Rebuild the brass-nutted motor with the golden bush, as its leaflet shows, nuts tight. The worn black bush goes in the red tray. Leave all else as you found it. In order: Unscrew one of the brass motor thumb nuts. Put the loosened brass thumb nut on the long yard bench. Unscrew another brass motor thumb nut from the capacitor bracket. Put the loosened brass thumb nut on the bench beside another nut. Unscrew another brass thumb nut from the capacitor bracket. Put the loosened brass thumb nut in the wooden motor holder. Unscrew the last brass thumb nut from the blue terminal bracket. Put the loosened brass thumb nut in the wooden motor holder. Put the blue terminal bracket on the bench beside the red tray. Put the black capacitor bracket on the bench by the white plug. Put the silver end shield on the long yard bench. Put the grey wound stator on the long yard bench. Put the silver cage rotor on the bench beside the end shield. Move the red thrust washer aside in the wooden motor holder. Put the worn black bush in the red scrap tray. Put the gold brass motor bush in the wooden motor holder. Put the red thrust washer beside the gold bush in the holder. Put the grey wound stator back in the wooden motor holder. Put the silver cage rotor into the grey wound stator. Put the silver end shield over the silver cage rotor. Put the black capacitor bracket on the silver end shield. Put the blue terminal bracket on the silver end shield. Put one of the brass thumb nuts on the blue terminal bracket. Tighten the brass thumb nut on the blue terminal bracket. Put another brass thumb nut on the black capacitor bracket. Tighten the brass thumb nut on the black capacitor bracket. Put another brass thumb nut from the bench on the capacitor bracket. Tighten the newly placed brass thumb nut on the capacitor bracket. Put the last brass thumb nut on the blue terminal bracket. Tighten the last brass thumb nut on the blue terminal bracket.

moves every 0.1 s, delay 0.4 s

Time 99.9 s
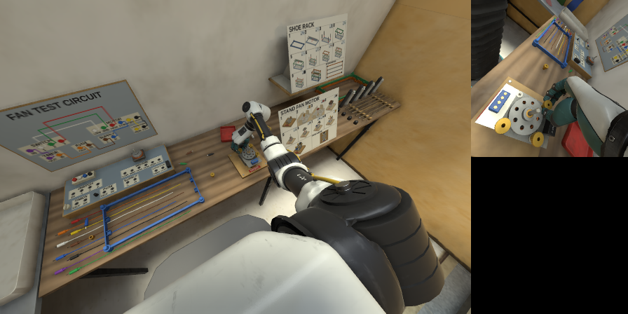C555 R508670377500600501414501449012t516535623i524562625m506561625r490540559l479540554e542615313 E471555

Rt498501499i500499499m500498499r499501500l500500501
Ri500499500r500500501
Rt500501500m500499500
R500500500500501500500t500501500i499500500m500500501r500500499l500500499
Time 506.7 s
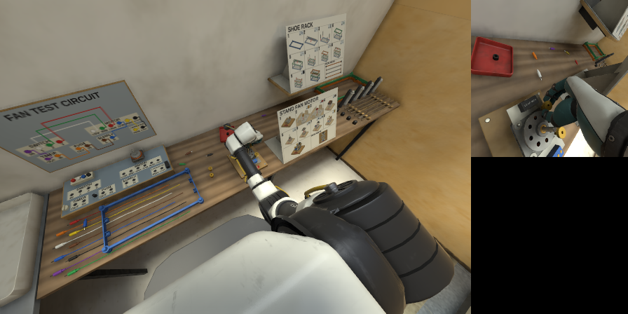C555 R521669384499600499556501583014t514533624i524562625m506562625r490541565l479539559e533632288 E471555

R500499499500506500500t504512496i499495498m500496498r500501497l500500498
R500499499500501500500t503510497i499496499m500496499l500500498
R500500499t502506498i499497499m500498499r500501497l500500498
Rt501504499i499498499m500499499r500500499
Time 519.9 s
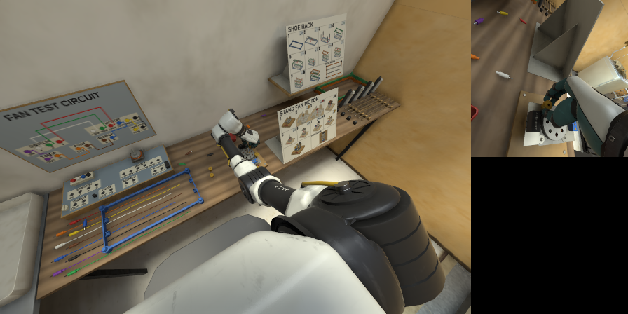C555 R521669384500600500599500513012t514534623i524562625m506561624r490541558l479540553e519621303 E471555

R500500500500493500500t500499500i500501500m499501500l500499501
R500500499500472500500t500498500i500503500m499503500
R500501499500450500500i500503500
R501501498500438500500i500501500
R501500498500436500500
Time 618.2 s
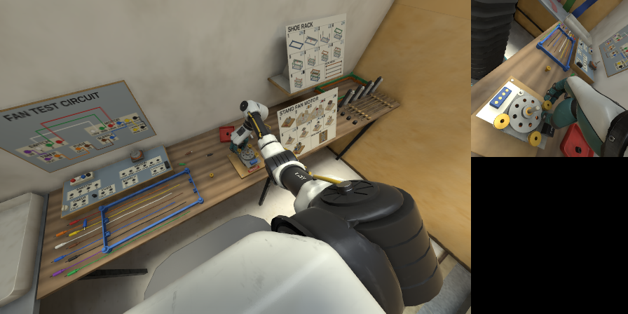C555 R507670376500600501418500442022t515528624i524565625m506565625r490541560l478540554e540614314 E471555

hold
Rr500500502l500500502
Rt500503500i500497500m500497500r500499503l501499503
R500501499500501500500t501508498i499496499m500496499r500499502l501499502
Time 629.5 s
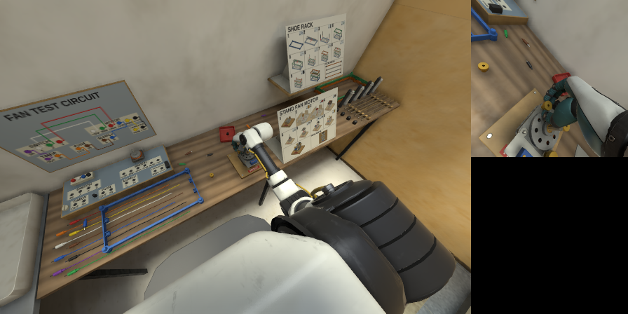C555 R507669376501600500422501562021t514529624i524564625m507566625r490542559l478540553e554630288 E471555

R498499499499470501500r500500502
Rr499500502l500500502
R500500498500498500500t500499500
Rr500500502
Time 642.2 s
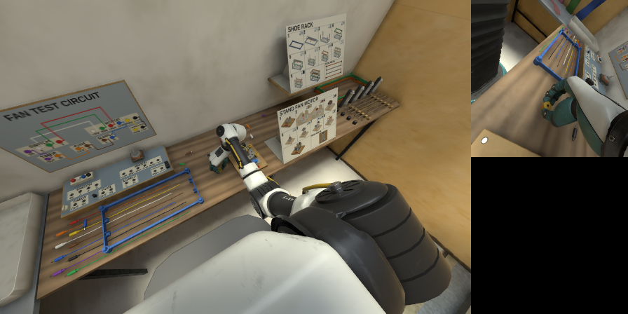C555 R487676353500600500416500446013t515533624i524561625m506561625r491541558l479540552e532628295 E471555

R540485512500497499500t500507498i500497499m500496498
R532488509500498499500t501514496i499494498m500493497
R521491506499498500500t502523492i498490497m500489495
R511496503t502524491i498488496m500487495r500501499l500501499
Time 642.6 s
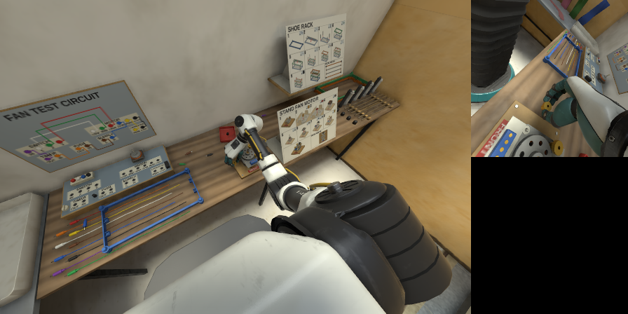C555 R503670358500600501418500443015t515531624i523561625m506562625r490542557l478541552e543626299 E471555

Rt502522492
R501500500t501519493i498489496m500489495r500501498
Rt501515494i498492497m500491496
Rt501511496i498495498m500494497l500500499
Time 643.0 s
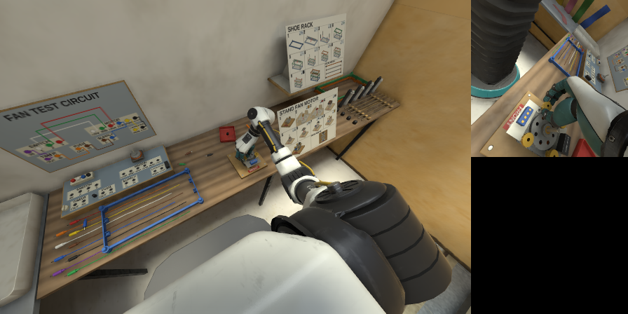C555 R514665361500600500419500441012t515534623i524561625m506561625r490542558l478541553e554622303 E471555

Rt500508498i499497499m500496498
Rt500506498
Rt500508498m499495498
Rl501500500
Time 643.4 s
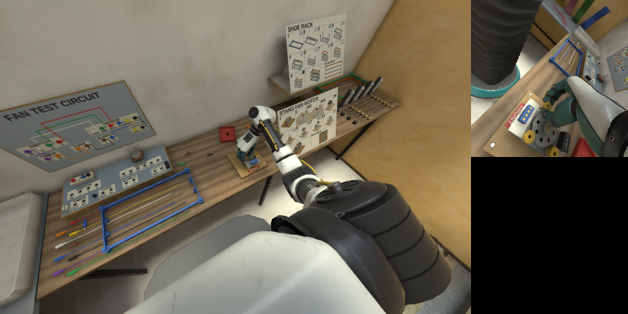C555 R515665362500600500420500441012t515533623i524560625m506561625r490543556l478542552e555621304 E471555

Rt501513496i499494498m500493497
Rt501514496i499493498m500492497
R499501499
R499504499t501513496i498494498
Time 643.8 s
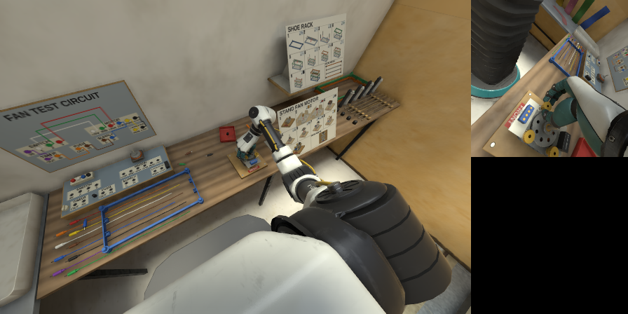C555 R515665362500600500420500441014t515532624i524561625m506561625r490543556l478542551e555621304 E471555

R499507498501501500500t501511496m500493497
R499509498t501510497i498495498m500494497
R499508499t500509498i499496499
R499505499t500510497i499495498
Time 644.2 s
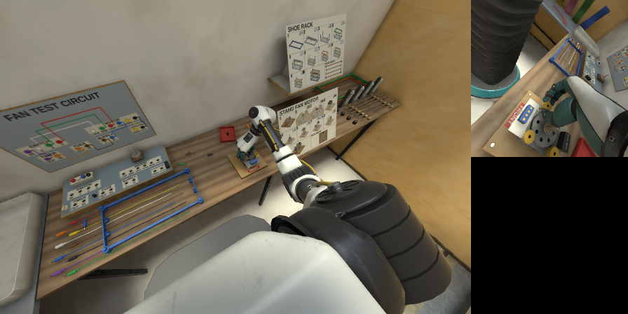C555 R515665362500600500420500441012t515533624i524560625m506561625r490543556l478542551e555621304 E471555

Rt501512496i499494498m500494497
hold
Ri499495499
Rt500514496i499494498m500493497
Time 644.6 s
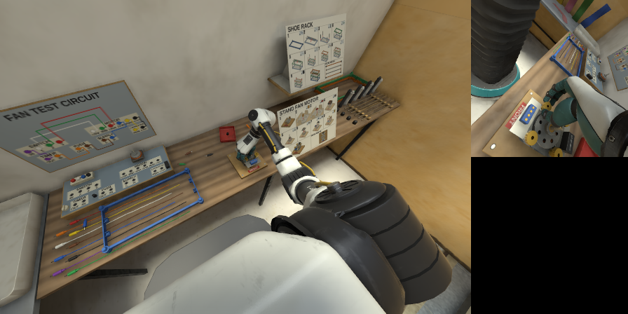C555 R515668362500600501419501441013t516532624i524561625m506561625r490543556l478542551e554622303 E471555

Rt501516495i499493498m500492497
Rt501515495
Rm500493497
R500501500500505500500t500513496i499495498m500494497
R500501500500526500500t500512496
R500501499500548499500t500510497i499496499m500495498
R500501499500559500500
R500502499501560500500t501513496i498493498m500492497
R499502499501559500500
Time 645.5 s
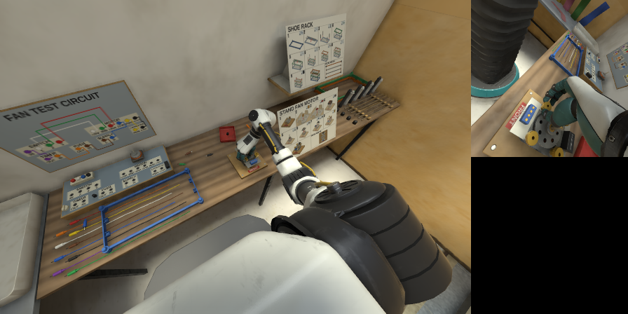C555 R515668362500600500416501446012t516533624i524560625m506560625r490543556l478542551e555622303 E471555

R499502499501557500500t501511497i498494498m500493497
R499502499501556500500
R499502499501555500500t501510497
R499502499501551499500i499495498
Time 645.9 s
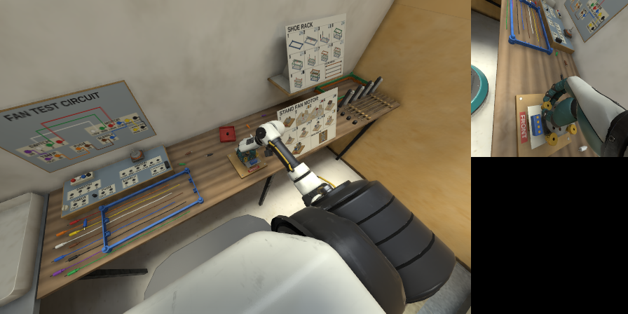C555 R515668362501600500402501520012t515533623i524561625m506561625r490543556l478542551e570625290 E471555

R500502500501532499500m500494497
R500502500500514499500
R500502500500503499500
Rt501513496i499493498m500493497
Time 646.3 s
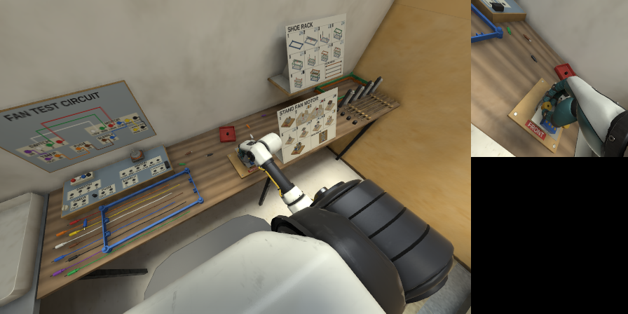C555 R515668361500600499449500586013t515533624i524561625m506561625r490543556l478542551e561634270 E471555

Rt501515495m500492497
Rt500507498i499497499m500496499
R500501500500499500500t500499500i500501500m500501500
R500500500500486500500t500497500i500503500m500502500
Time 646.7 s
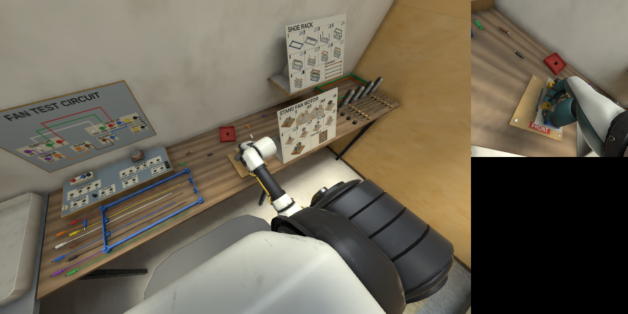C555 R515668362500600500460500592013t515533624i524561625m506561624r490543556l478542551e557635268 E471555

R500500500500466500500t500497500i500503500m500503500
R500500500500452500500
R500499500500446500500
R499499500500444501500
R499500500499443501500
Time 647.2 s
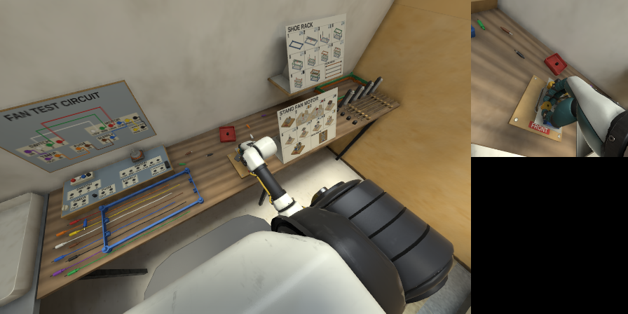C555 R515668362500600500454501589016t516531624i524562625m505562625r490543556l478542551e559635269 E471555

R499501500499441501500
R499501501499439501500
R498501501499437501500m500499499
R498500500499453501500
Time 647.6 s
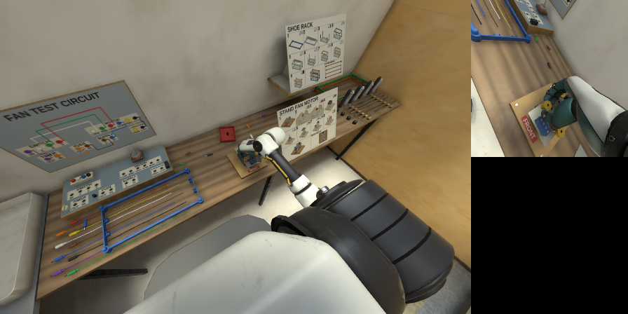C555 R515668362502600500408502539020t516530624i524565625m505564625r490543556l478542551e571627283 E471555

R498500499499476501500
R499500498m500501500r500499502l500499501
Rm500501501
Rl500500501
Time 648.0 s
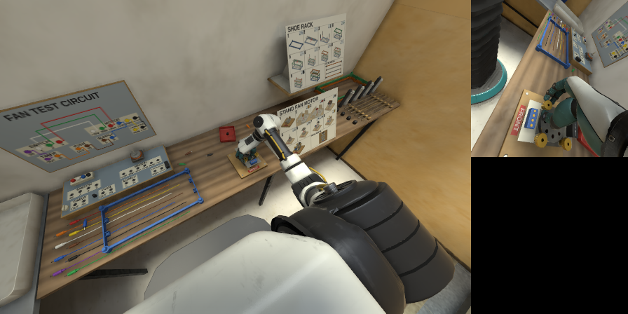C555 R515669362501600501409501459020t516530624i524565625m505564625r490543556l478542551e560623299 E471555

Rt500499500i500501500r500500502l501500501
Rm501501500r500499505l501498503
Rt499498500l501497504
Ri499501500r500501503l501499506
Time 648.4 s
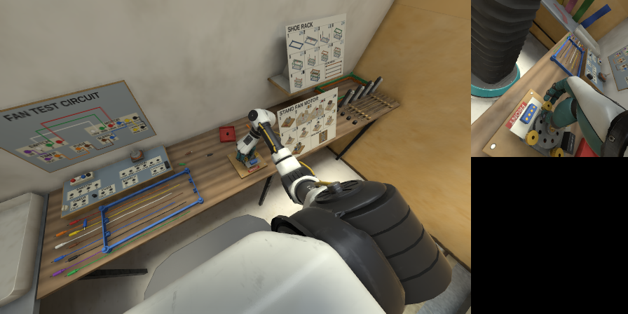C555 R515669362500600500419500441020t516530624i524564625m505564624r490542557l478541552e554622303 E471555

Rt500499501r500500502
Rr500500502
hold
Rr500499501l500500501
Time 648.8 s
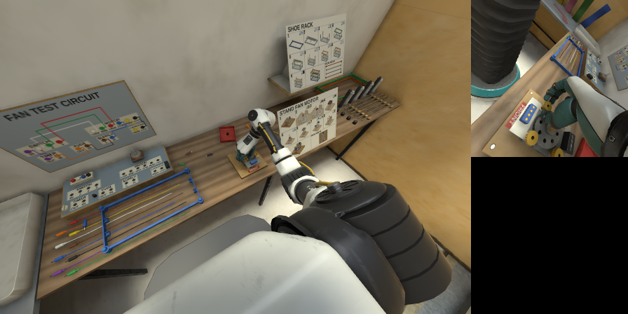C555 R515669362500600500419500441022t515528624i524565625m506566625r490541562l479539555e554622303 E471555

Rt500505500i500497501m500496501r500499502
hold
R499501500500508500500i500496500
R499501500501531499500t500506499m500497499l500500499
R500501499501552499500t501512496i500495498m500495497r500500497l500500497
R500500498500560500500l501500497
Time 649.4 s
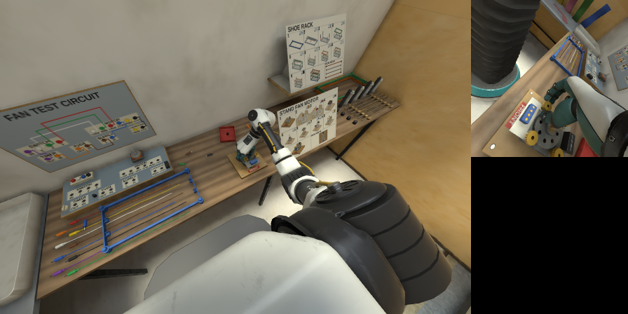C555 R515669362500600500419500441020t515530625i523565626m506564626r490541565l479539560e554622303 E471555

R499500498500559501500t502506498i499497499m500498499r500500497
R498500498501557501500t503506498i499496498r500500497l501501498
R498500498501557500500t503511497i498493498m499495498l500500498
R498500498501557500500t504514495m499494497r500500497l500500498
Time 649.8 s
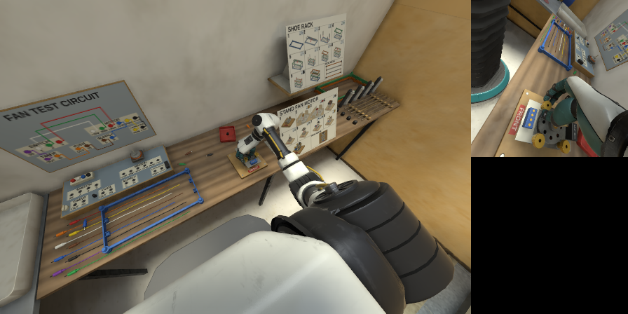C555 R515669362502600501403502474015t514533624i524563626m507561625r490540565l478539559e563624297 E471555

R498500499501557500500t504518494i498491497m499492496r500500497l500500498
R498500499501548500500i499491497m500493497l500501498
R498499499501527499500i499490497m500493497r500501497l500501498
Rl500501498
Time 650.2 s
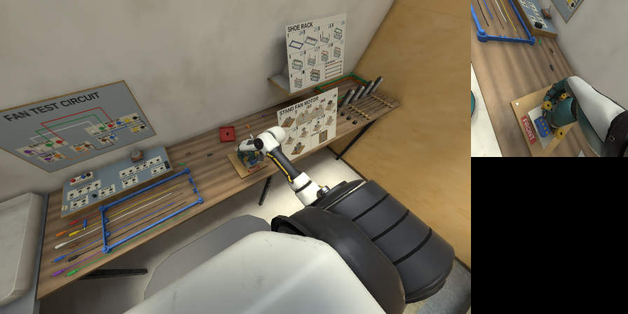C555 R515669362501600499414501551014t514533624i524563625m506562625r490540562l479540555e570628280 E471555

hold
Rt505515495i498491497r500501499l500501499
Rt503510497i499494498m500496498
R498499500t501504499i500498499m500498499
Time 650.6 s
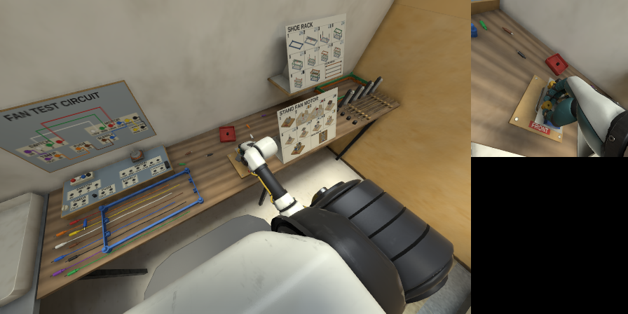C555 R515669361500600499459501591013t514534623i524562625m506561624r490540558l478540553e558635268 E471555

R498498500500497500500t500499500i500501500m500501500r500499500l500499501
R498498500500481500500t500497500i500503500m500503500
R499498500500462500500i500503500m500503500
R500499500500449500500i500502500
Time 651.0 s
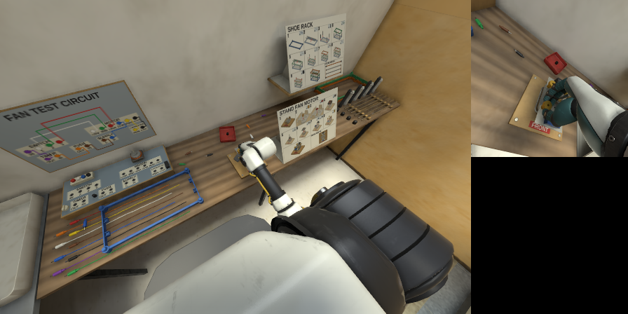C555 R515669361500600499459501591013t514534624i524563625m506561624r490542557l478542551e556635268 E471555

R501500500500445500500
R500501500499443501500
R500501500499443501500
R500501501499441501500t500499500m500501500r500500502l501500502
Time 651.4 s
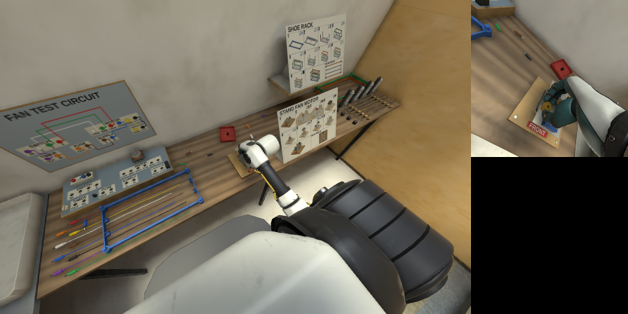C555 R515668362501600500438501579019t514530624i524565625m506564625r490541557l478541552e563633273 E471555

R500502500500439501500
R499502500499441501500l501499502
R498501499499459501500t500498500r500500502l501498503
R498500499499482500500
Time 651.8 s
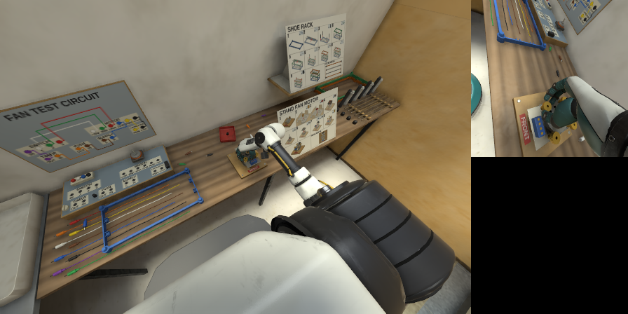C555 R515668362502600500401502514020t514530624i524566625m506565625r490541557l478541552e570625288 E471555

Ri500501500r499501504l500499503
Rr500500504
Rt501500500r500500503l500500502
Rr500500502
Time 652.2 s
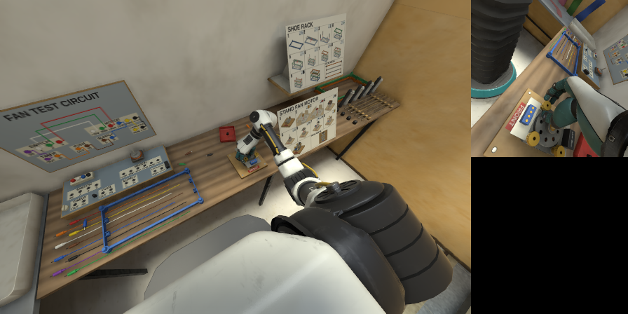C555 R515669362499600501418500442022t514528624i524566625m506566625r490541560l479539555e554622303 E471555

Rt501504501i500496501m501496501r500500502l500501502
Ri500496500
R500501499500505500500t500504500i500496500
R500501499500526500500t501511497i499494498m499494498r500500499l500500499
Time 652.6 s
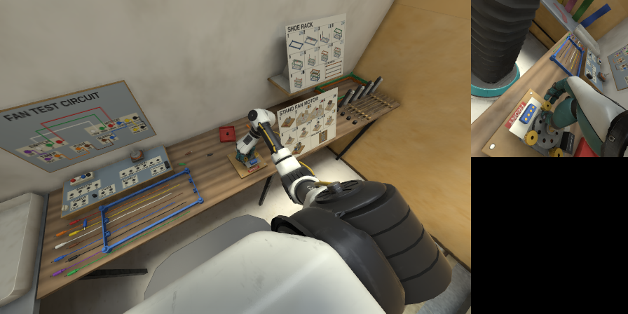C555 R515669362500600501419500441024t515528624i524567625m506566625r490541564l479538558e554622303 E471555

R500501499500548499500t500502499i500499500m500499499r500499500l501500500
R500501498500559500500t500501500i500499500
R499501498501559500500r500500501
R499501498501558500500i499498500
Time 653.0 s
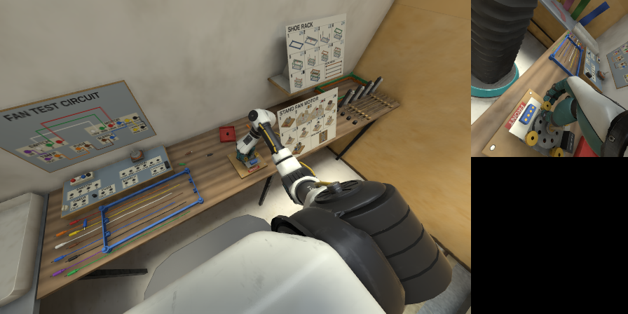C555 R515669362500600501416501446017t515531625i524563625m507562626r490541566l478539560e554622303 E471555

R498500498501558500500i499498500m499499500
R498500498501557501500t502502500i499498500m499498500
R499501499501557500500
R499501500501550500500
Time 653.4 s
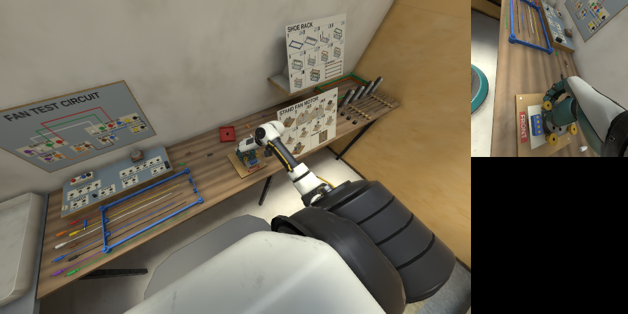C555 R515669362502600500402502520017t514531625i524563626m507563625r490540566l479539560e569625290 E471555

R500501500501531499500t502503499i500498499m500498499
Rt502503499
hold
Rm500497499
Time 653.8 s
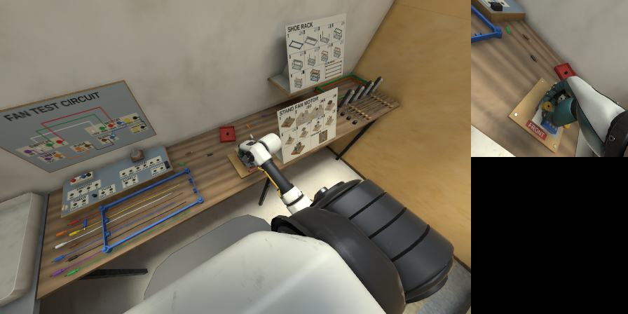C555 R514668361500600499444501583016t514531625i523562626m506563626r490540566l479539560e564633273 E471555

Rt500501499i500502499m500500499
R499500499t500498500i500505500m500503499
R499499499500499500500t499497500i500505500m500504499
R499499500500484500500t499497500
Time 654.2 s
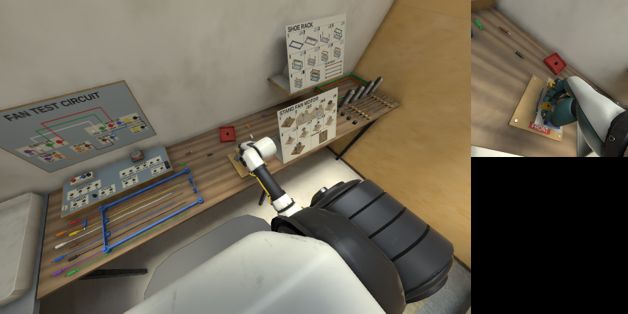C555 R515669362500600500460500592016t516531625i524561625m506562625r490540566l479539560e557635268 E471555

R499499500500465500500
R500499500500451500500m500501501
R500500501499445500500m500500501
R500500501499444501500
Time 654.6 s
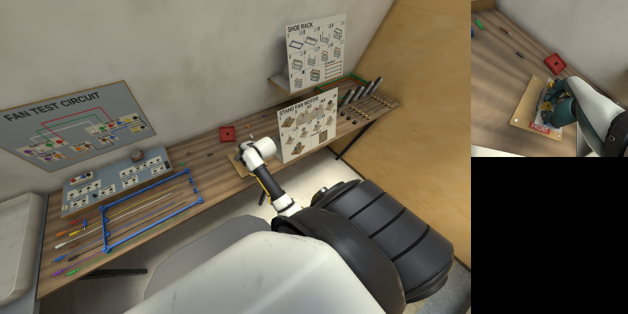C555 R515668361500600500458500591021t516529624i524566625m506565624r490540566l479539560e557635268 E471555

R499500500499443501500
R499501500500441501500
R499502501500438501500t499499500
R498502501499438501500
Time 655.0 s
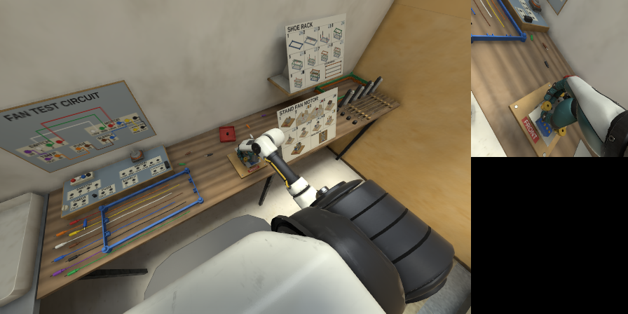C555 R515668362502600500411502546024t515528624i524567625m506567625r490540566l479539560e570629279 E471555

R497500500499455501500
R498499499499478501500
hold
hold
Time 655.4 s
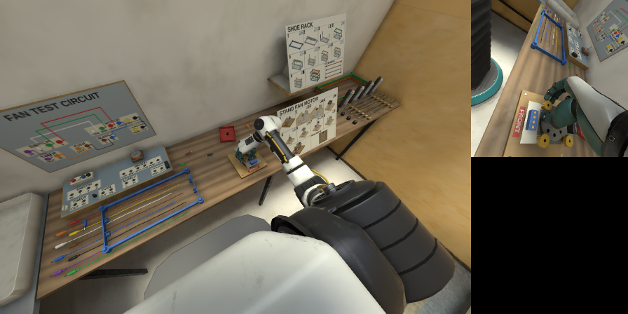C555 R515669362501600501406502467024t515528624i524567625m506566625r490540566l479539560e564624296 E471555

hold
R498501499500501500500t500504500i500496500m500495500
R499501499500506500500
R500501499500526499500t500504500i500496500
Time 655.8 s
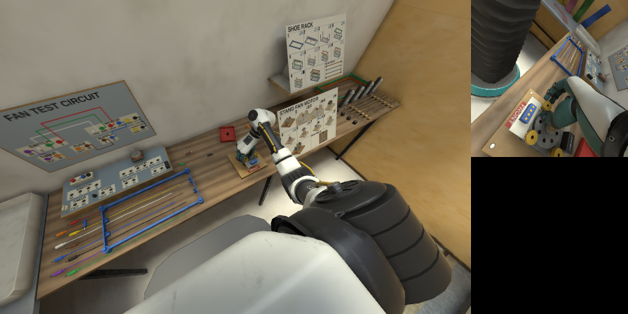C555 R515669362500600501419500441024t515527624i524567625m506566625r490540566l479539560e554622303 E471555

R500501499500548499500t501505499m500498499
R500501498500559500500t502516495i499494498m500493497r500500497l500500498
R500500498501560501500t503526489i498488495m499487493
R499500498501559501500i498488495r500500497l500500497
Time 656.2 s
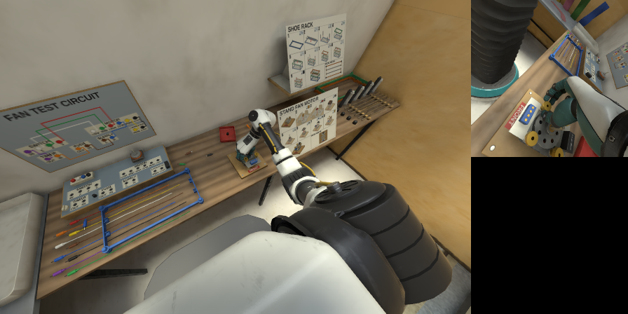C555 R515669362500600501416501446018t515530624i524563625m506562625r490540566l479539560e555622303 E471555

R498500498501557500500t503524491i498487496m500486494r500500497
R497499499501557500500t504525490i497486495l501500497
R497499499501556500500t504524490r500500497
R498499499501551500500t504520493i498490497m499490496r500500497l501501498
